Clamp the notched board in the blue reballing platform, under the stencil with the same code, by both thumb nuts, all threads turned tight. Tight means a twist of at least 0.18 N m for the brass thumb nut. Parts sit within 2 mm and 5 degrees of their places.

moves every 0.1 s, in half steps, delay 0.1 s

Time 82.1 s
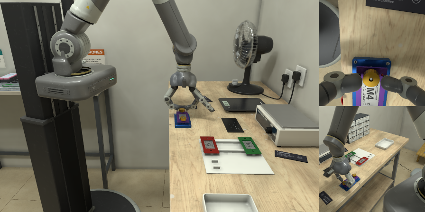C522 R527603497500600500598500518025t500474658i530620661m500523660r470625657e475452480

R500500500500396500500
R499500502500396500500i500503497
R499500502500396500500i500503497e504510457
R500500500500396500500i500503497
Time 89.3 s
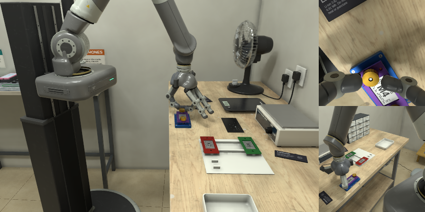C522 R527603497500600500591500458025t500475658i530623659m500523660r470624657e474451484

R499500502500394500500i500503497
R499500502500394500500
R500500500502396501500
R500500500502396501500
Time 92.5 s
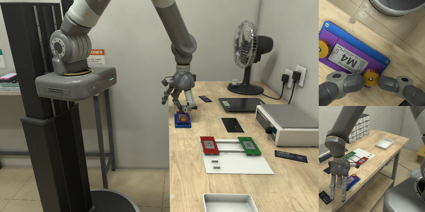C522 R527603498500600500471500596017t500477658i530612667m500518660r470611667e477455464

R501502498500604500500
R501500498500604500500
R501502498500606500500
R501502498500606500500
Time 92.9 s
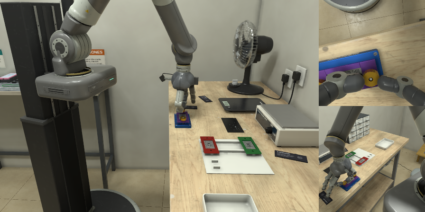C522 R527603498500600500549500587017t500477658i530610667m500518660r470611668e476453472

R501502498500606500500
R501502498500606500500
R500502497500606500500
R500502497500606500500
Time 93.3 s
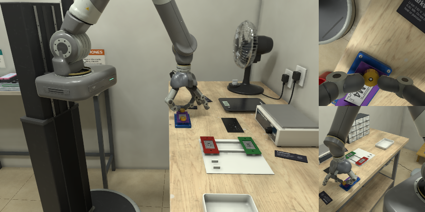C522 R527603497500600500597500524017t500477658i530610668m500518660r470611668e475452480

R500502497500606500500
R500502497500604500500
R498502499500604500500
R498502499500606500500
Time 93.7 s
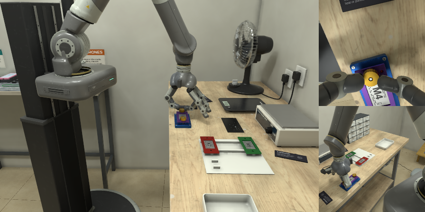C522 R527603497500600500584500446017t500477658i530610668m500518660r470611668e474451487

R498502499500606500500
R498502499499606502500
R498502499499606502500
R497502500500604500500
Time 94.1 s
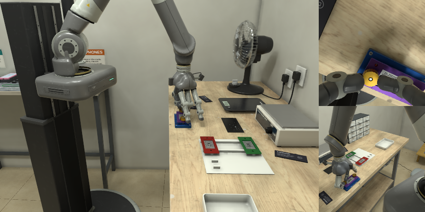C522 R527603497500600500518500402017t500477658i530610668m500518660r470611668e473451496

R497502500500604500500e494502529
R497502500500606500500
R499502502500606500500
R499502502499606502500
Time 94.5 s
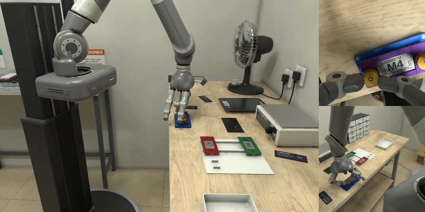C522 R527603497500600500441501419017t500477658i530610668m500518660r470611668e471452503

R499502502499606502500
R499502502500604500500
R500502500500588500500
R500500500500548500500
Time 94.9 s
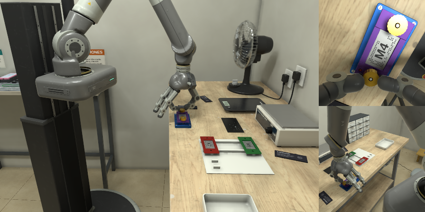C522 R527603497500600500401500485017t500477658i530610668m500518660r470611668e470454512

hold
hold
R500502500500496500500m500498499
R500502500500488500500t500501500m500499500
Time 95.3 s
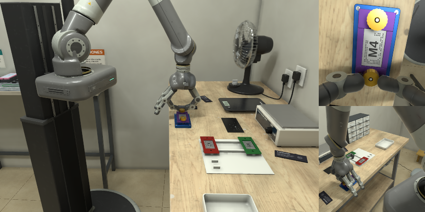C522 R527603497500600500400500498017t500477658i530610668m500518660r470611668e470454513

R500500500500452500500t500499500m500501500
R500500497500412500500t500498500m500502500
R500502497500396500500t500496500m500504500
R501502498500394500500
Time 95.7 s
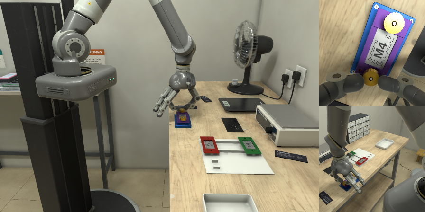C522 R527603497500600500411500454019t500476658i530610668m500519660r470611668e471453507

R500500500500394500500t500497500
R501498498500394500500t500499500i500506496m500502500r500506496
R501498498500396500500t500501500i500510493r500510493e507494454
R502500501500396500500t500501500i500511492r500511492
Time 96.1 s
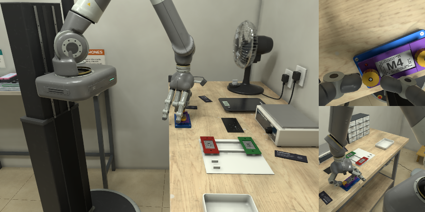C522 R527603497500600500473500404025t500474658i530613666m500522660r470613666e472451498

R502500501502394501500i500509493r500508493
R500500500502396501500
R501500498500396500500i500503497r500504497
R500500500500396500500r500503497
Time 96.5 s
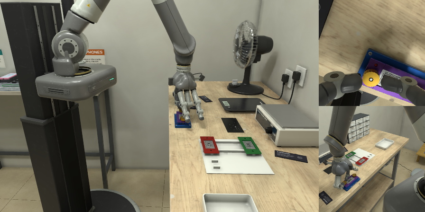C522 R527603497500600500551500414025t500474658i530623658m500523660r470620661e474451490

R502500501500396500500i500501499r500505496
R502500501502396501500
R500500500502394501500
R500500500500394500500
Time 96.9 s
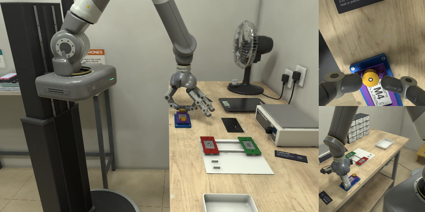C522 R527603497500600500597500477025t500474658i530625657m500523660r470625657e475452482

R499500502500396500500
R499500502500396500500
R500500500500396500500
R499500502500396500500
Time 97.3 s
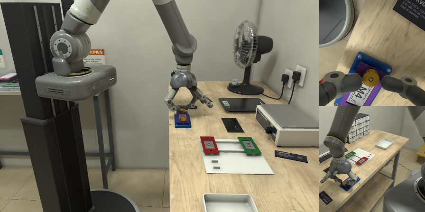C522 R527603497500600500583500555025t500474658i530625657m500523660r470625657e476453475

R499500502502394501500
R497500500502394501500
R498500499500396500500
R498500499500396500500
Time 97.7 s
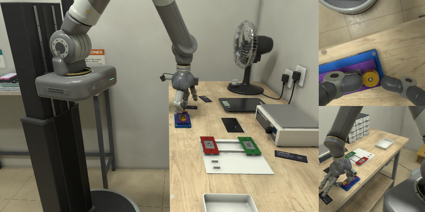C522 R527603497500600500517500598025t500474658i530624657m500523660r470625657e476455467

R500500500500396500500
R498500499500396500500
R498500499500394500500
R498500499500394500500
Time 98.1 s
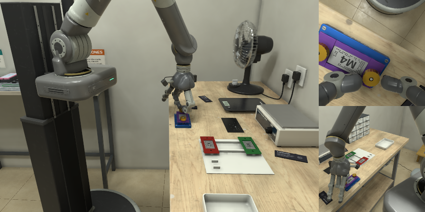C522 R527603497500600500441500581025t500474658i530624657m500523660r470625657e477457459

R500500500500396500500
R498500499500396500500t500504500m500496500
R501500498500398500500t500505500m500495500
R500500500500404500500
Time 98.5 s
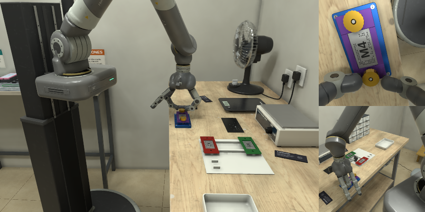C522 R527603497500600500401500513022t500476658i530624657m500522660r470625657e478461452

R500500500500438500500t500501500m500495500
R498500499500478500500t500499500m500499500
Rt500501499i500497502m500497499r500497503
Ri500493506r500494505
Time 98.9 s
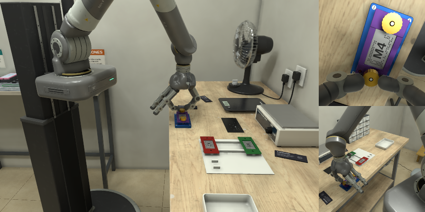C522 R527603497500600500403500476018t500477658i530624657m500518660r470625657e478462450

R500500500500506500500t500503499i500493506m500497499r500493506
R500500500500540500500i500494505
R499502502500578500500i500493505r500494504
R500502503500598500500i500494505r500495504e498490522
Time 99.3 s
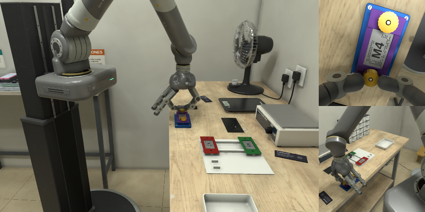C522 R527603497500600500400500497017t500477658i530617663m500518660r470618662e478460452

R500502503500606500500
R502502501500608500500i500497502r500496503
R502502501500606500500i500500499r500498501
R502502501500606500500
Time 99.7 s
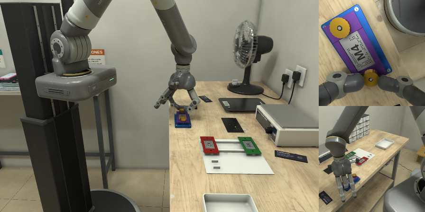C522 R527603497500600500428500569017t500478658i530611668m500518660r470613667e477458459

R502502501500606500500i500499500r500499501
R503502500500606500500
R503502500500606500500
R503502500500606500500r500500499
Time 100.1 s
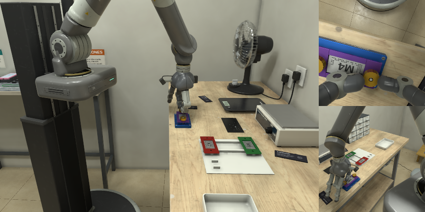C522 R527603498500600500501500600017t500478658i530611667m500518660r470612667e476455466

R503502500500606500500
R501502498500606500500
R501502498500606500500r500499501
R501502498500606500500
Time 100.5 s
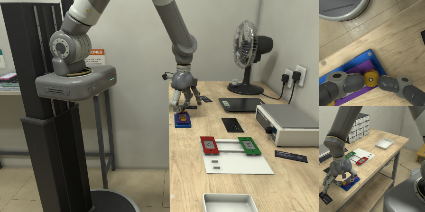C522 R527603498500600500573500568017t500478658i530610667m500518660r470612666e475453474

R500502497500606500500
R500502497500606500500
R500502497500606500500
R500502497500606500500
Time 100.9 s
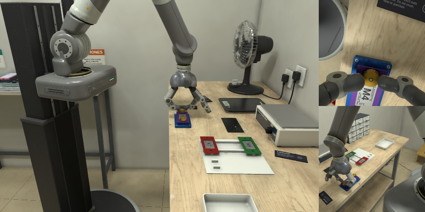C522 R527603497500600501600500494017t500478658i530610667m500518660r470610668e474452482

R500502497499606502500
R498502496499606502500
R497502497500606500500
R497502497500604500500
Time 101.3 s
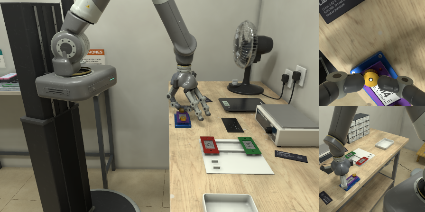C522 R527603497500600501556500417017t500478658i530610667m500518660r470610668e473451490

R497502497500604500500
R498502499499606502500
R497502500499606502500
R497502500500606500500
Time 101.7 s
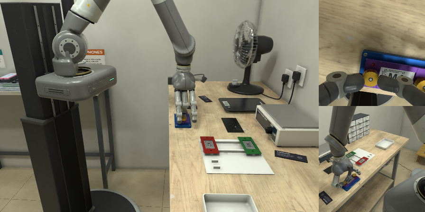C522 R527603497500600501488500401017t500477658i530610667m500518660r470610668e472452498

R497502500498606499500e495502535
R497502500499606502500
R499502502499606502500
R499502502500604500500
